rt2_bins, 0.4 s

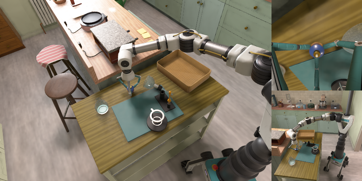R 604 -517 14, 0 0 -100, -84 55 0, 42, tips 0 -27 167, 24 14 167, -24 14 167. Base. Camera 566 226 955, 0 -62 -78, -99 11 -9

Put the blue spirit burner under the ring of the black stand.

0 107 161 180 128 127 83 216 128 128 128 128 128 128 128 128 128 128 128 128
